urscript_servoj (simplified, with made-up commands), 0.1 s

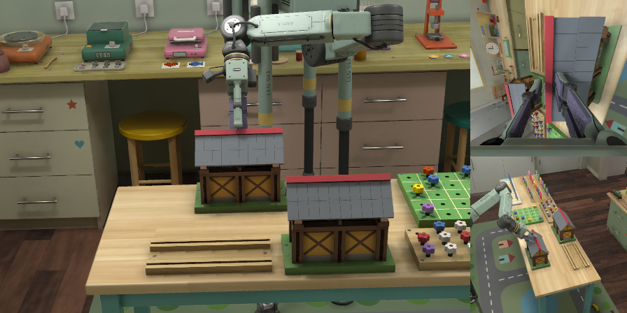R joints -2 111 81 126 111 95 -13, 544 -402 197, 65 -26 -71, -66 26 -70, 24. Torso joints 586. Base. Camera 2033 -976 831, -85 32 -41, 37 93 -3
servoj([-0.0358, 1.9460, 1.4078, 2.1961, 1.9346, 1.6603, -0.2234])
rq_move(204)
set_torso([0.586])
set_base([0.000, 0.000, 0.0000])

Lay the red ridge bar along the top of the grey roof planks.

servoj([-0.0378, 1.9729, 1.3520, 2.2128, 1.8791, 1.6937, -0.2329])
rq_move(119)
